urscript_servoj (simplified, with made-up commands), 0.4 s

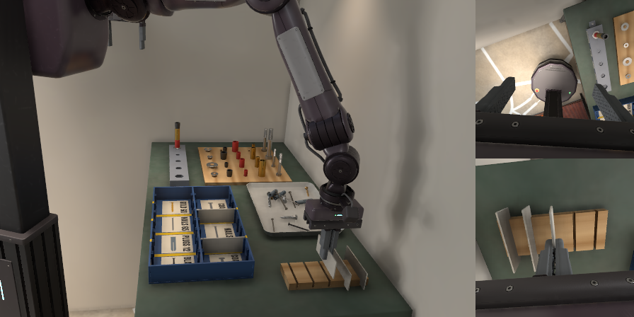R joints 35 100 -130 71 5 27 63, 0 -704 67, -1 0 -100, -39 92 1, 2. L joints 122 12 -114 85 -76 32 161, 510 34 396, 0 0 -100, 0 -100 0, 110. Torso joints 917. Base. Camera -765 -666 571, 90 20 -37, 24 -97 6
right: servoj([0.6105, 1.7394, -2.2774, 1.2375, 0.0940, 0.4688, 1.0992])
right: rq_move(251)
left: servoj([2.1285, 0.2055, -1.9949, 1.4871, -1.3229, 0.5670, 2.8061])
left: rq_move(0)
set_torso([0.917])
set_base([0.000, 0.000, 0.0000])

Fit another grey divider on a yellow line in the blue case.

right: servoj([0.4472, 1.9426, -1.9754, 1.6317, -0.0716, 0.2770, 0.7181])
right: rq_move(255)
left: servoj([2.1278, 0.2030, -1.9959, 1.4832, -1.3230, 0.5682, 2.8042])
set_base([0.000, 0.000, 0.0003])
